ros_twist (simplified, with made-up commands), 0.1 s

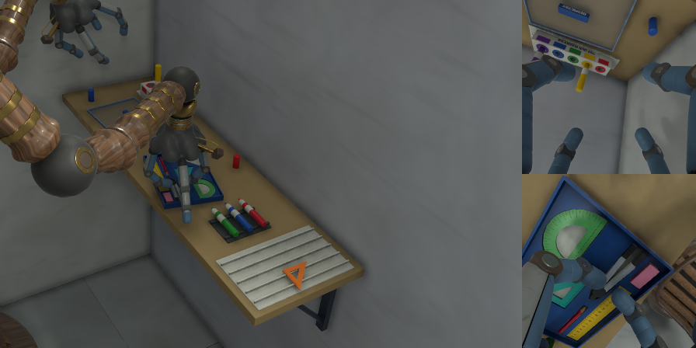R 655 -38 779, 0 2 -100, -98 18 0, 16, tips 0 -18 163, 144 0 159, 0 18 163, -144 0 159. L 592 394 974, 56 17 -81, -82 26 -51, 115, tips 0 67 179, 67 0 179, 0 -67 179, -67 0 179. Camera 152 -1278 1770, 42 70 -57, 89 -44 11

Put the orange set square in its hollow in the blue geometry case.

right_twist: {linear: {x: 0.038, y: -0.119, z: 0.046}, angular: {x: 0.00, y: 0.08, z: -0.17}}
right_gripper: {position: 0.016}
right_thumb: {thumb_x: 0.000, thumb_y: 0.000, thumb_z: 0.000}
right_index: {index_x: 0.000, index_y: 0.000, index_z: 0.000}
right_middle: {middle_x: 0.000, middle_y: 0.000, middle_z: 0.000}
right_ring: {ring_x: 0.000, ring_y: 0.000, ring_z: 0.000}
left_twist: {linear: {x: 0.000, y: 0.000, z: 0.000}, angular: {x: 0.00, y: 0.00, z: 0.00}}
left_gripper: {position: 0.115}
left_thumb: {thumb_x: 0.000, thumb_y: 0.000, thumb_z: 0.000}
left_index: {index_x: 0.000, index_y: 0.000, index_z: 0.000}
left_middle: {middle_x: 0.000, middle_y: 0.000, middle_z: 0.000}
left_ring: {ring_x: 0.000, ring_y: 0.000, ring_z: 0.000}
